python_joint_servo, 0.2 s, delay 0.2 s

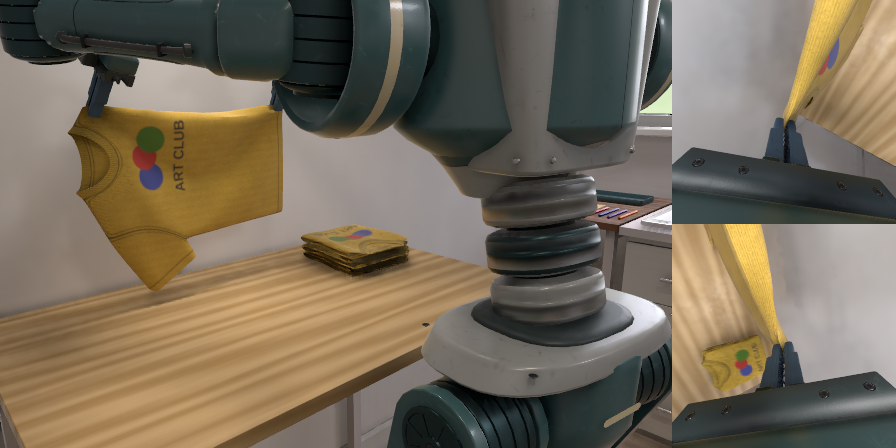R joints 108 1 -105 43 -81 70 -58, 683 -22 1176, 46 8 -88, 87 16 47, 4. L joints 99 46 -82 79 64 -92 -48, 617 354 1178, 43 29 -86, -86 -15 -48, 4. Torso joints 463. Base. Camera -388 488 1186, 83 -51 -23, -53 -85 -2
right.servo_j([1.890, 0.021, -1.829, 0.744, -1.422, 1.223, -1.020])
right.gripper.move(0.004)
left.servo_j([1.720, 0.803, -1.426, 1.379, 1.125, -1.611, -0.833])
left.gripper.move(0.004)
torso.move(0.463)
base.move(0.000, 0.000, 0.000)

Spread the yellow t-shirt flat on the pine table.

right.servo_j([1.890, 0.050, -1.843, 0.815, -1.440, 1.202, -0.976])
right.gripper.move(0.005)
left.servo_j([1.702, 0.813, -1.427, 1.390, 1.124, -1.603, -0.818])
left.gripper.move(0.005)
